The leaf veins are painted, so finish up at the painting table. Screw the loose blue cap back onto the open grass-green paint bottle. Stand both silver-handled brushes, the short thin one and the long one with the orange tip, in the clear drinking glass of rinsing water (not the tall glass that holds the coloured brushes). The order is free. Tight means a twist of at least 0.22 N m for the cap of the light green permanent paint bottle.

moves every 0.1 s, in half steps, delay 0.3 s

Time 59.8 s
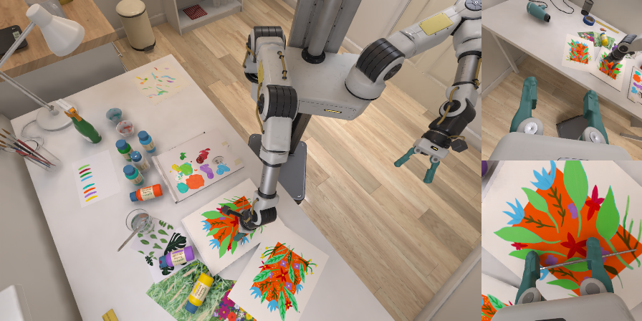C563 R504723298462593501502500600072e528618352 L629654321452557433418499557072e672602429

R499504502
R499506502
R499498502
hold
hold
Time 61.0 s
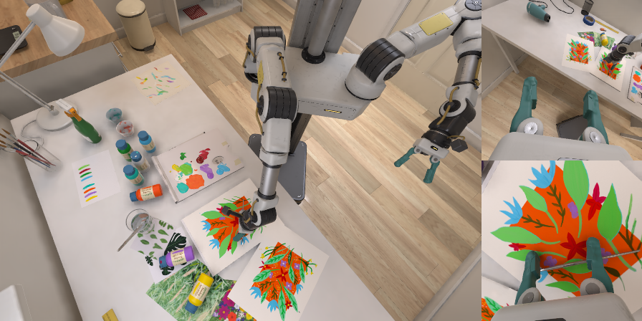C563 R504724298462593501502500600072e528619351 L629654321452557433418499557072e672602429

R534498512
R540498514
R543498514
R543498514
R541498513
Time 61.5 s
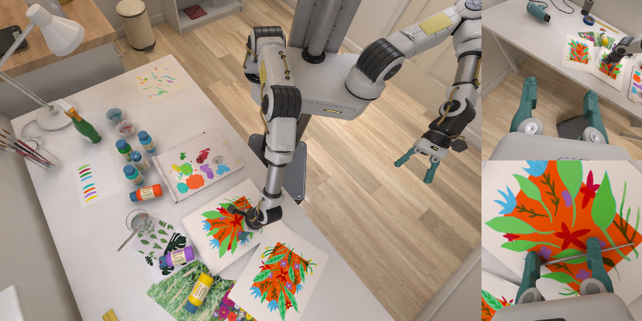C563 R510724299462593501502500600072e532618352 L629654321452557433418499557072e672602429

R540500514
R543500514
R543500514
R543500514
R540498514
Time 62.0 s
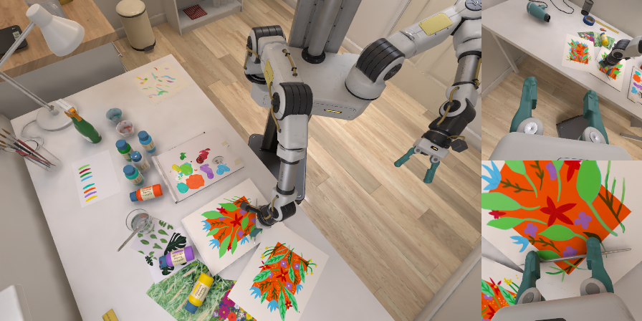C563 R520723302462593501502500600072e538616353 L629654321452557433418499557072e672602429

R538498513
R535498510
R527498508
R515498507
hold
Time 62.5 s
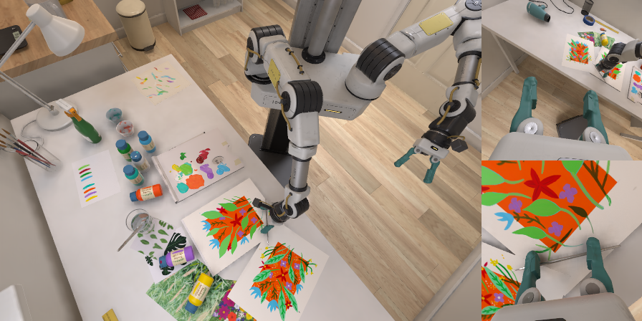C563 R531724305462593501502500600072e544615355 L629654321452557433418499557072e672602429

hold
R499500502
hold
hold
hold
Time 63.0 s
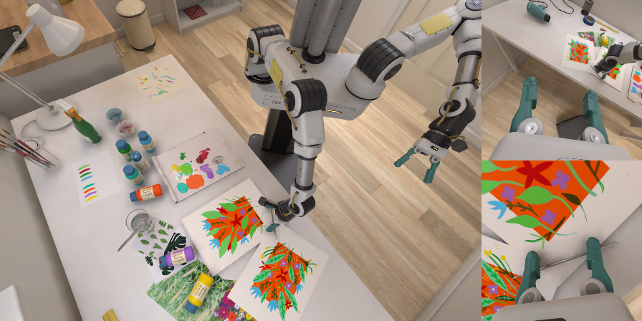C563 R534724306462593501502500600072e545615355 L629654321452557433418499557072e672602429

hold
hold
hold
R500498503
R505498504
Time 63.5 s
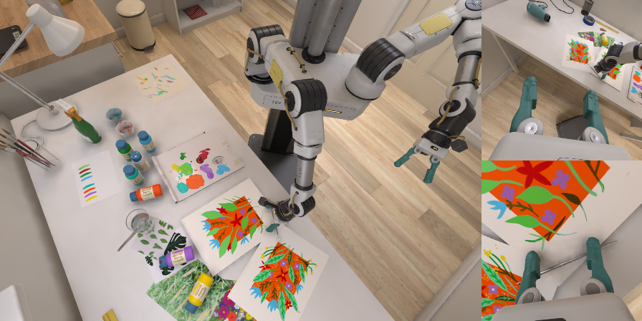C563 R534724306462593501502500600072e545615355 L629654321452557433418499557072e672602429

R508498506498500499500
R509498507
R509498507497500500500
R505498507
R503498505
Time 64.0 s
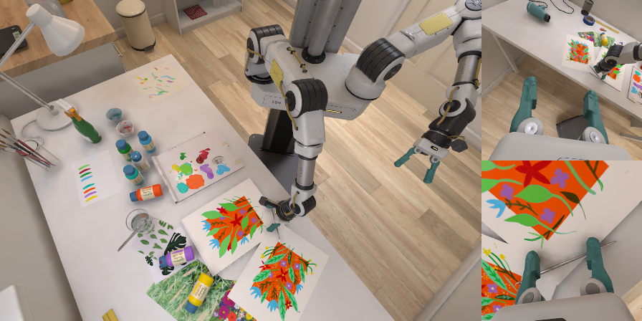C563 R536724306463593501503500600072e546615355 L629654321452557433418499557072e672602429

R500498503
hold
hold
hold
hold
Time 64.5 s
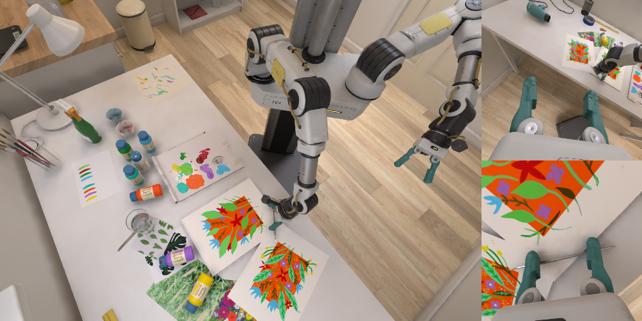C563 R537723307462593500502501600072e547614356 L629654321452557433418499557072e672602429

hold
R500498503498504499500
R503498502498506499500
R505498504500508500500
R503500502500508500500
R503498502500506500500
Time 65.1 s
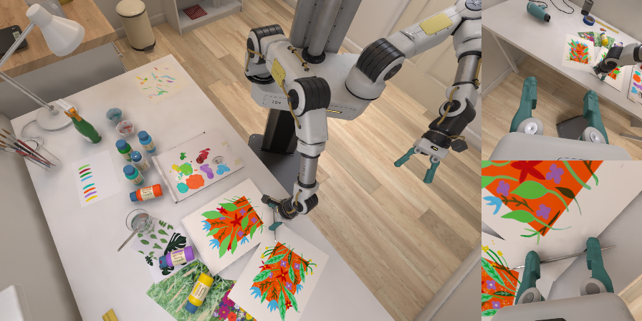C563 R537723307463593500504502600072e547614356 L629654321452557433418499557072e672602429

R502492501
R500484503500498500492
R499476507500486497500
R500472510499470494462
R503474515498444493500
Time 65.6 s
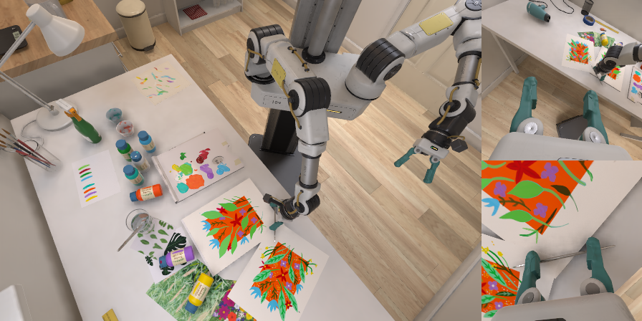C563 R538723307463593502508502600072e547615356 L629654321452557433418499557072e672602428

R505480522498420493500
R507488526497402495500
R509492527494398498500
R509500530489396504500
R509506533488396508500
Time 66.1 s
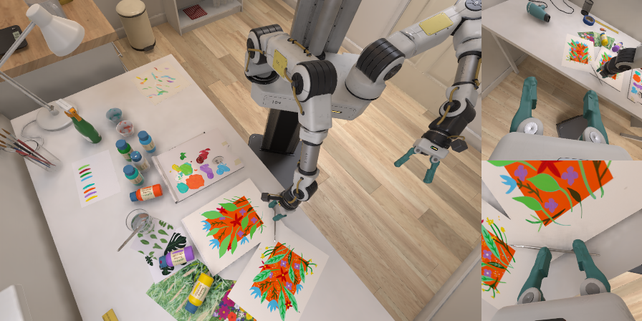C563 R539717310470594486466503594034e547604359 L629654321452557433418499557072e672602429

R509508533484400513500e656566589
R508504525483410515500e641592595
R507500513482430513500e600588580
R504500508485454509500
R500500503491478505500
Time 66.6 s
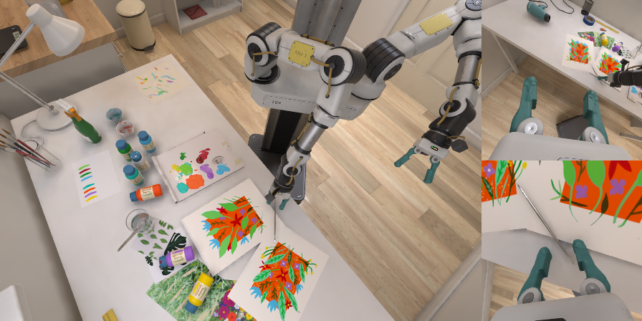C563 R541719318489591460407504536034e568603371 L630654321452557433418499557072e673602428

R499500502496490502500
hold
hold
R499500502
hold
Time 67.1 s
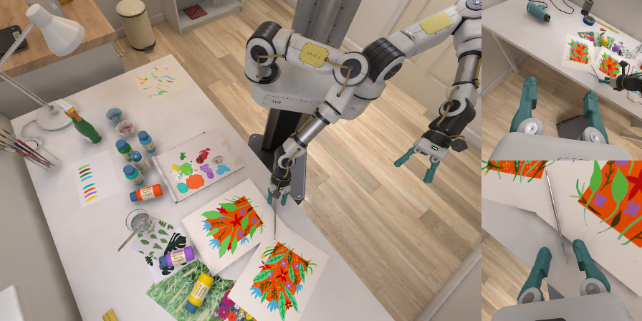C563 R542719319497587450400500507034e582616382 L629654321452557433418499557072e672602428

hold
R500502503499500502478
R498504506499502502500
R498508509
R497508507
R499510504
R499510502
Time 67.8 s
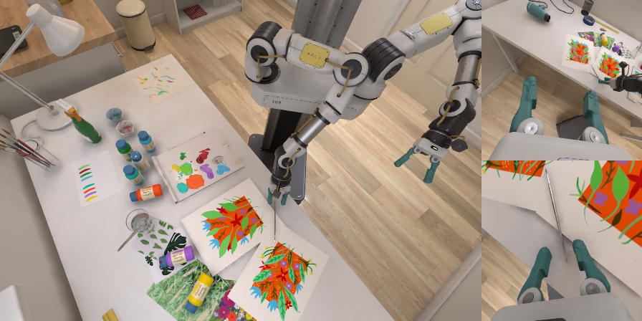C563 R542719320496586450400500507034e582617383 L630654321452557433418499557072e672602428

R499512502
R497512500
R500510500
R500510500
R499510502
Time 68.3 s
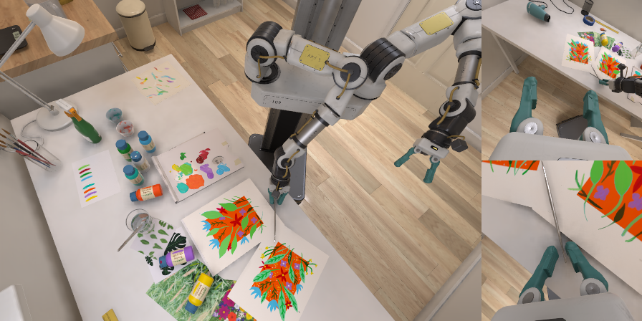C563 R542722320496587450400500508012e583620383 L630654321452557433418499557072e672602428

R498508503
R499506502
hold
R500502500500500500488
hold
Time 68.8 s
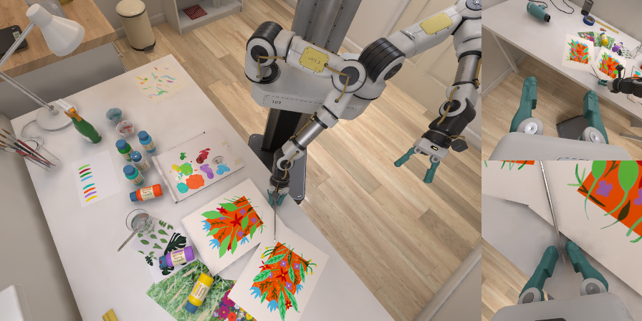C563 R542725320496586450400500508012e583623383 L630654321452557433418499557072e672602428

hold
hold
hold
R497500500
hold
hold
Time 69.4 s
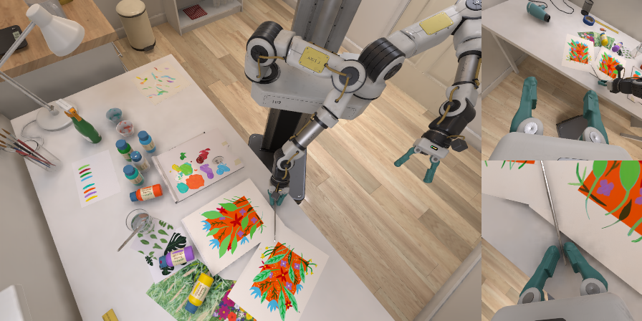C563 R542725320496586450400500508002e583623383 L630654321452557433418499557072e673602428

hold
R499492502
R496484502
R484468500501498506500
R468456498503494512500
R445442495507488521500
R421434493512484527500
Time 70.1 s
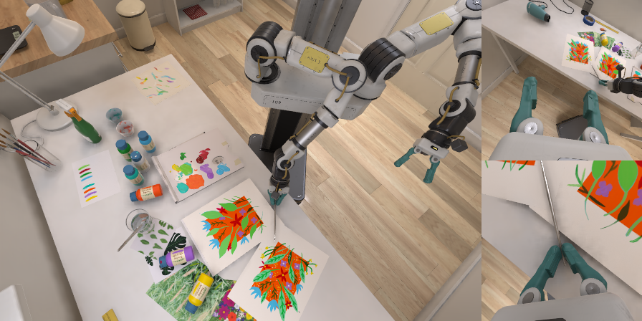C563 R542724320496586450400500508001e583622383 L629654321452557433418499557072e672602428

R401426492514478534500
R388420490516476538500
R385416490519476541500
R387412491519476541500e472466480
R388410492520476539500e477474484
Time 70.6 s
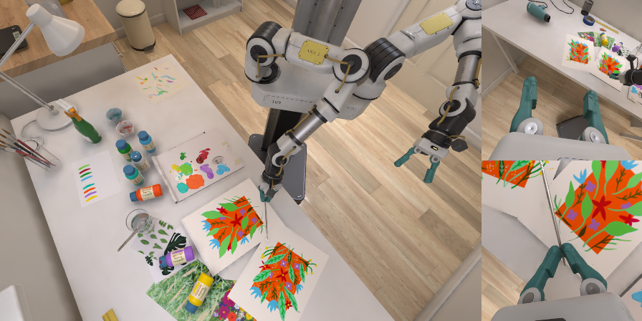C563 R528710319485588455402482496001e579612380 L630654321452557433418499557072e672602428

R391410492521478537500e480486484
R387414491524478537500e478498477
R384420492527476537500
R377428491531474538500
R372434490533474539500
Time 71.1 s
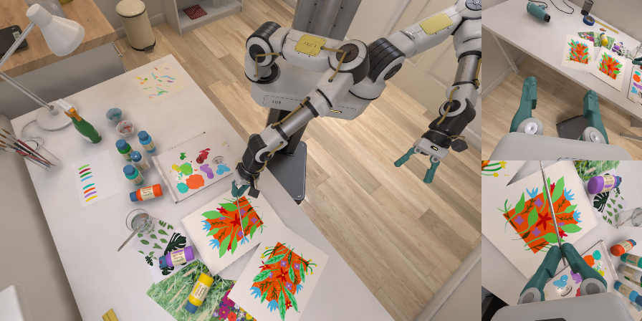C563 R499687316464586465418453469001e572604374 L630654321452557433418499557072e673602428

R371440489536476539500
R369444490538476536500
R367448491541476535500
R364450491544476535500
R365456489545476533500
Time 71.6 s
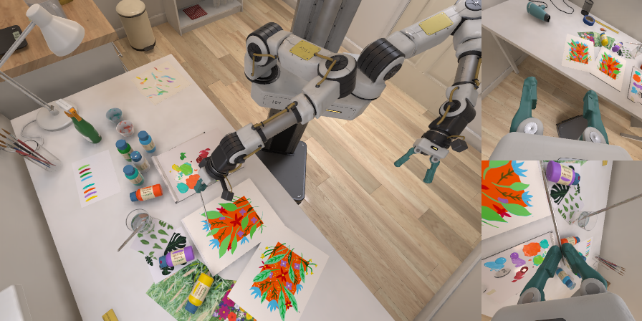C563 R472672314446581477441444442001e564608366 L629654321452557433418499557072e672602428

R368462489546478532500
R381474492542480528500
R397482492537484524500
R425490494527488517500
R451496497517492511500
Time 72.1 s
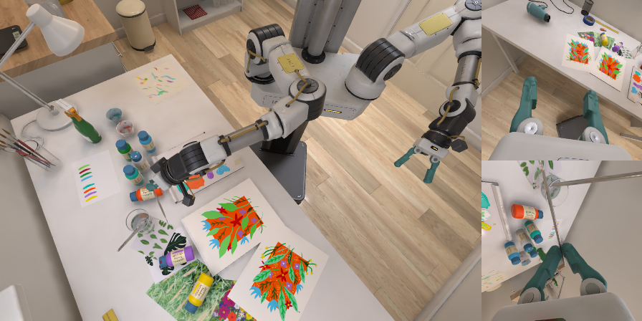C563 R439661312428569494469460414001e544617354 L629654321452557433418499557072e672602429

R476500498508494506500
R490500500
hold
hold
hold
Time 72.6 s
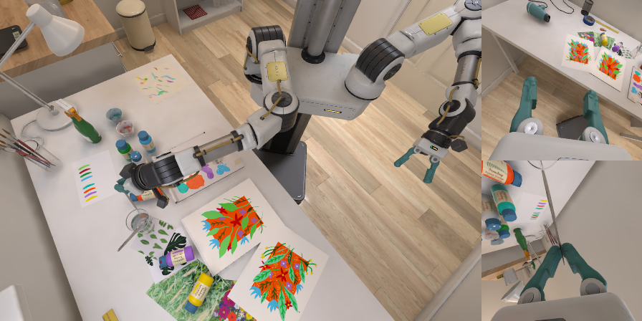C563 R422658311419559501481476405001e530623351 L629654321452557433418499557072e672602429

R499500502
hold
R499506502
R502514501
R501530498498500499500
R502546497497500498500
R501562496494500498500
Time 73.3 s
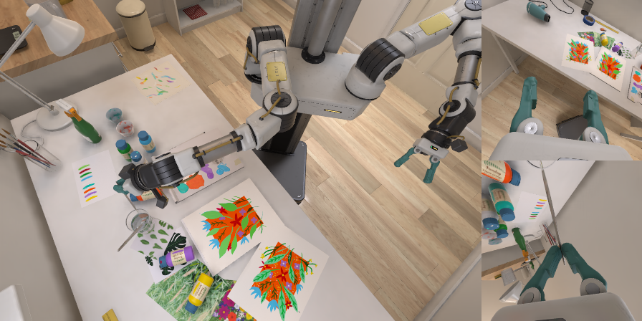C563 R422658310419559501482476405001e530623351 L629654321452557433418499557072e672602429

R501568496493500497500
R502570497493500497500
R502564497494500498500
R503558500494500498500
R500548503493500497500
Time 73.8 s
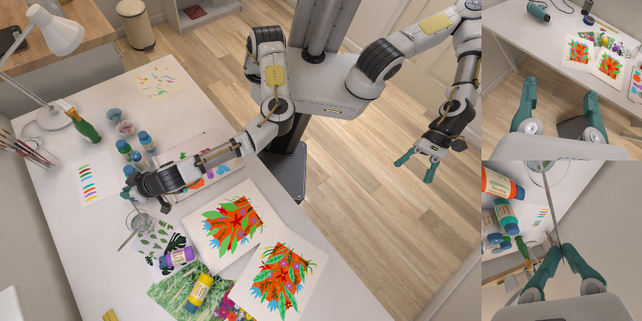C563 R422670309420560499481474405001e529629351 L629654321452557433418499557072e672602429

R499540507491500495500
R497536510493500497500
R497528507494500498500
R498520506496500499500
R499510504496500499529
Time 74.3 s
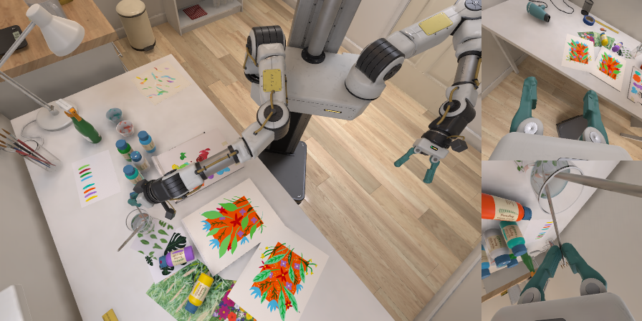C563 R423684309422562496480469407001e528635352 L629654321452557433418499557072e672602429

hold
hold
hold
hold
hold
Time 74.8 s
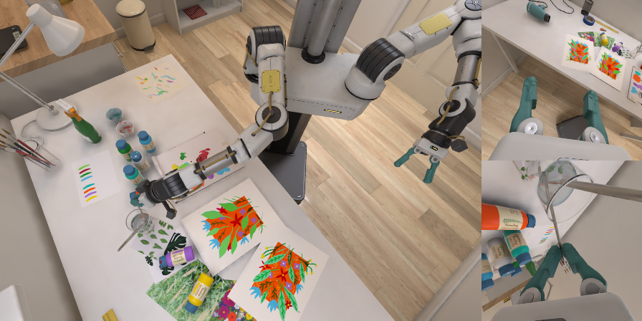C563 R422689310422562494480465408001e528636352 L629654321452557433418499557072e672602429

hold
hold
R506498502
R516494500
R537488496500500500503
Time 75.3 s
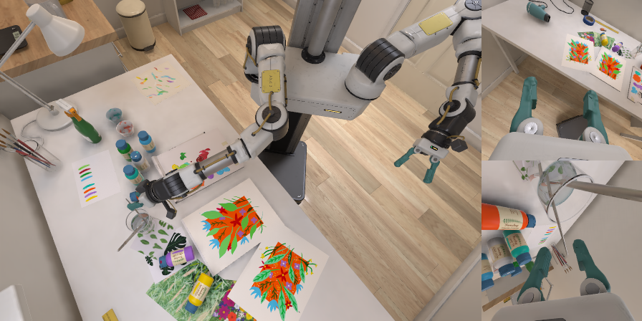C563 R422689310422563494480465408035e528636352 L629654321452557433418499557072e672602429

R559482493
R575476496500500500505
R580472500
R578466511500500500517
R570458531
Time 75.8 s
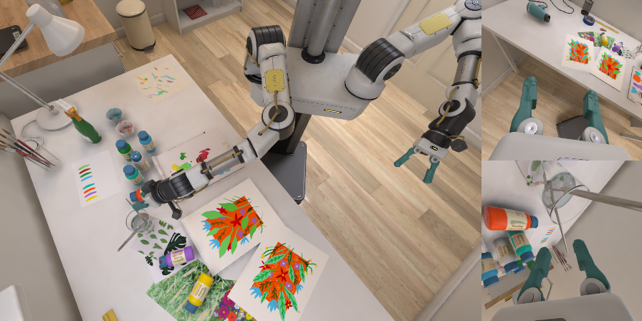C563 R429687309422563493480465408035e534635352 L629654321452557433418499557072e672602429

R567452548501500498515
R559448560
R549454557501502498505e563468533
R535464546e549480529
R520480526e527494517
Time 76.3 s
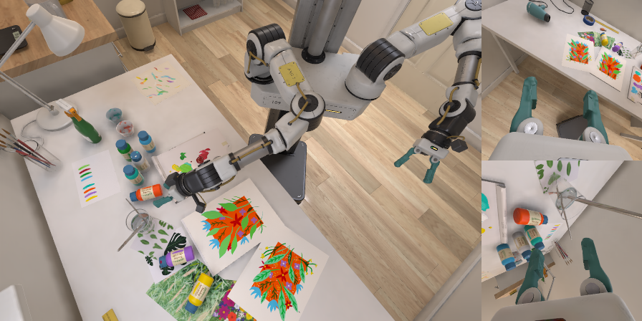C563 R447678313422563493481465408067e552628357 L629654321452557433418499557072e672602429

R507490513e514498508
Re502500501 Le500502503
hold
hold
hold
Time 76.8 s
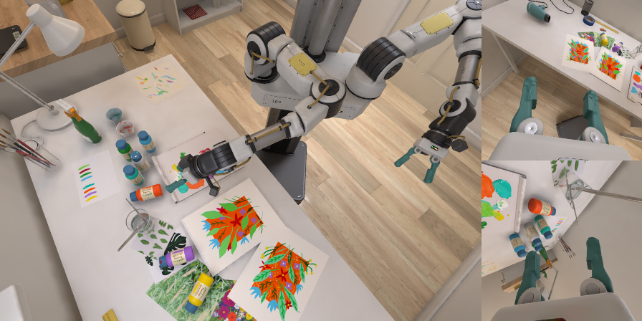C563 R455671322423563493480466408072e562622362 L630654321452557433418499557072e673601428

hold
hold
hold
hold
hold
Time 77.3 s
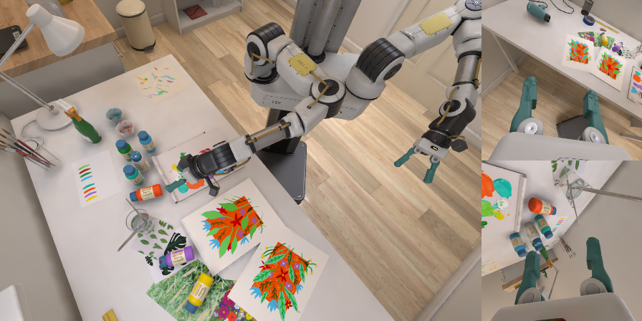C563 R455671322423563494480466408072e562622362 L630654321452557433418499557072e673602429

hold
hold
hold
hold
hold
